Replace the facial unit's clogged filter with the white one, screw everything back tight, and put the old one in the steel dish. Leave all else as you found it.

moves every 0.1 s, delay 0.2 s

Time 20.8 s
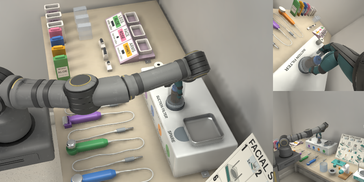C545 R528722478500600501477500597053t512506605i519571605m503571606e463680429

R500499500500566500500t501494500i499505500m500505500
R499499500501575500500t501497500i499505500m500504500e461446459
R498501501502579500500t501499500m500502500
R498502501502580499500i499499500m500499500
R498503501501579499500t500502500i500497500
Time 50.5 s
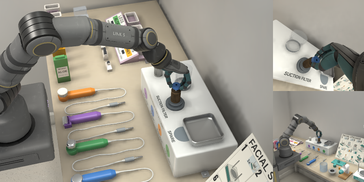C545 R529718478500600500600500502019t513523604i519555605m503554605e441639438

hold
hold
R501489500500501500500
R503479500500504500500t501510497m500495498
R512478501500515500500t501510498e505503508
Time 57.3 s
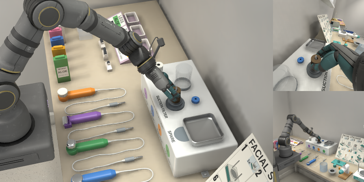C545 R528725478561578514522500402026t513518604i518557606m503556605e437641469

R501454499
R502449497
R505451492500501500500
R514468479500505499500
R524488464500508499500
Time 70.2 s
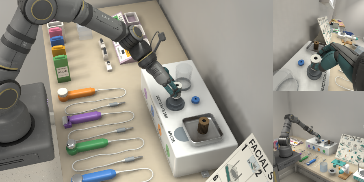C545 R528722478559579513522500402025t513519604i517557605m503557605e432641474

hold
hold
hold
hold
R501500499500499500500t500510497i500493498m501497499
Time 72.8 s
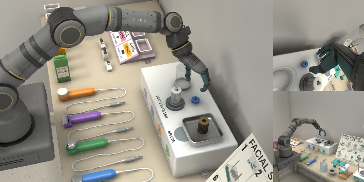C545 R545719480502600501574500433047t512509605i518569605m503569605e452656467

R500506500
hold
hold
hold
hold
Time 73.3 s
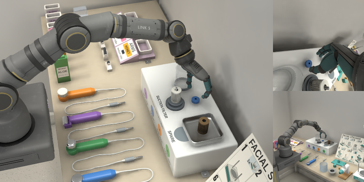C545 R546725481500600500576500435047t512509605i518569605m503569605e454659468

hold
R500510499t500505500i500495500m501495500
R500521500t501506500i500497500m501499500
R499531500t500503500i500498500m500498500
R499533500t500502500i500499500m500499500
R499524500500500499500t500506499i500495499m500497499
Rt500501500i500499500m500499500
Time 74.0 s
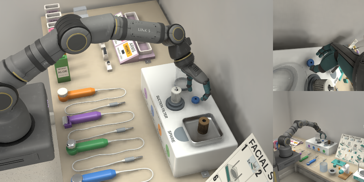C545 R546731481499600500576501435040t513514605i518566605m504567605e455662469

R500506499t500506499i500496499m500498499
Rt500498500i500501500m500499500
hold
Rm500500501
Rt500502501i500498501m500499501
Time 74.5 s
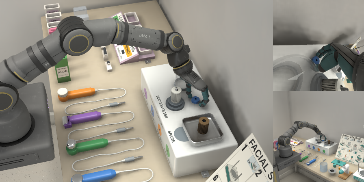C545 R546736481500600500576500435034t513517604i518563605m504564604e455663469

Rt500504500i500496500m500496500
Rt500505500m500495500
Rt500505500i500494500m500495500
Rt500504500m500495500
Rt500504500i500496500m500495500
Rt500504500i500495500m500495500
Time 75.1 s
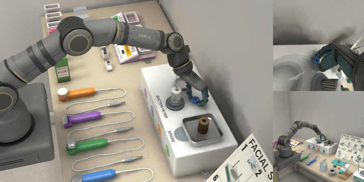C545 R546736481500600500576500435028t513520604i518559605m504560605e455663469

Rt500499500i500499500m500495500
Rt500501500i500499500m500499500
Rt501508498i500496499m500499499
Rt501516495i500491497m500498498
Rm500497498
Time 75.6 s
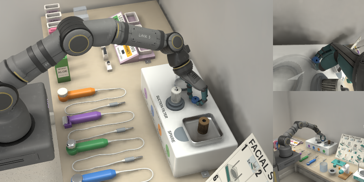C545 R546736481500600500576500435023t513520605i518556606m504555606e455663469

R500497500t501514496i499490497m500495498
R500488500500499500500i499490497m500494498
R500475500500497500500
R500459499500495500500t501514496
R499447499500492500500t501515496i500490497
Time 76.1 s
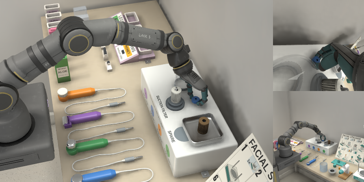C545 R546735481500600500576500435019t513523604i518555605m503555605e454662469

R494443498500485500500e484465482
R487448498500477501500i500489497e477457476
R475462496500464501500i499489497e468449467
R465477495500452500500
R458490494500444500500
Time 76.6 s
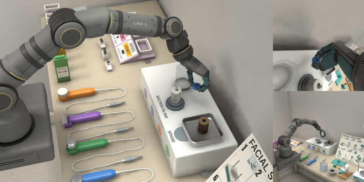C545 R544717481500600500586500449019t513523604i518555605m503555605e448649463

R457497495500439500500
R467501496500437500500
R479502497500437500500
R490501498501436499500
R497500498502436499500e526537429
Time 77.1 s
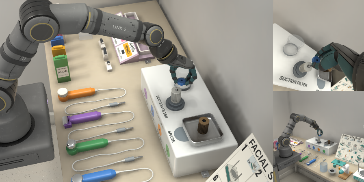C545 R531714479499600499599501510019t513523604i518555605m503555605e438637448

R500498498503436499500
R501497498503436500500
R501498497503436500500
R501500497502437500500
R500503497502441500500
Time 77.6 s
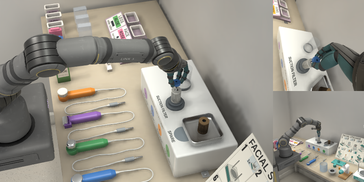C545 R528714479500600498554502584019t513523604i518555605m503555605e449652423

R500504498501447500500
R499504499501457500500
R499502499500468501500
R499501499500480500500
hold
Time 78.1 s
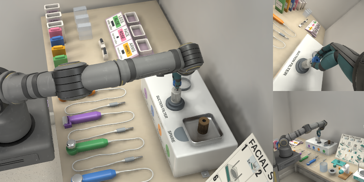C545 R529715478500600500491500600019t513523604i518555605m503555605e460667429

R499500500500495500500
hold
hold
hold
R500502500
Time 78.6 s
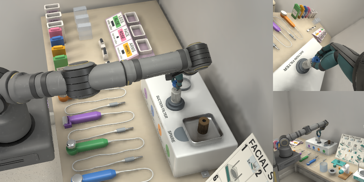C545 R528715478500600500473500596019t513523604i518555605m503555605e463672435

R501505500
R501507500
R501508500
R500508500
R500508499
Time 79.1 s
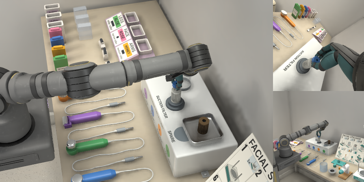C545 R529717478500600500473500596019t513523604i518555605m503555605e463673435

R500506499
Rt500516495
hold
hold
R500500500500505500500
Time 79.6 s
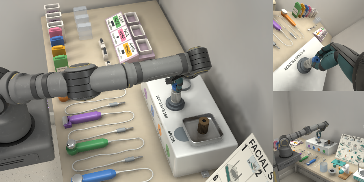C545 R529719478500600500473500596019t513523604i518555605m503555605e463673434

R500500500500511500500
R500500500500521500500
R500500500500531500500
R501500500500546500500e473463463
R501500500500559500500
R500500500500568500500
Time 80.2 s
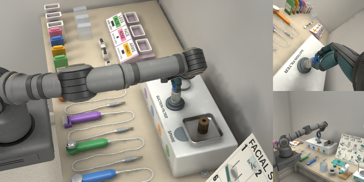C545 R529719478500600500489500599019t512523604i518555605m503555605e460669429

R500501500500573500500
R500502500500575500500
R500502499500575499500
R500501498500573499500
R501500498501570498500
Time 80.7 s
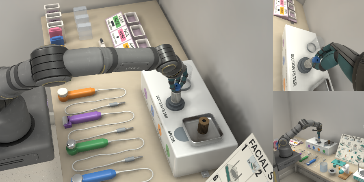C545 R528720479499600498565502576019t511523604i518554605m503555605e447648426

R501499498501570498500t504515496m501493498
R501499498500571498500
R501499498499574498500e499514560
R501499498498575498500
R501499498498576498500
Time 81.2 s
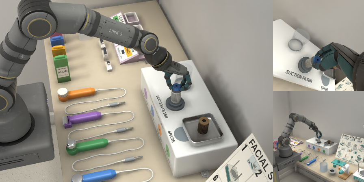C545 R529720479498600501599502486019t512525604i518555605m504556605e437637459

R501499499498576499500
R500500499498575500500
R500500499498573500500
R498500500498560500500
R498500500499540501500
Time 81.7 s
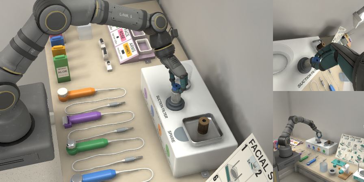C545 R529719478500600501544501410019t513523604i518554605m504554605e446653473

hold
R498500500500508501500
Rt503517495m500495499
hold
hold
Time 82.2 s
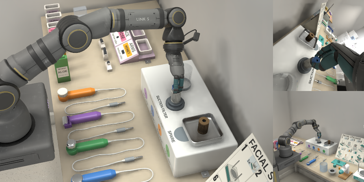C545 R529719478500600500502500400019t512523604i518554605m504555605e453665475

R499500500500499500500t501509498i499495499m500497499
R499500500500498500500t499500500i500499500m500500499
R499500500500497500500t499499500i500501500m500501500
R499500500500493501500t499498500i500501500m500502500
R500500500500477501500t500498500i500502500m500502500
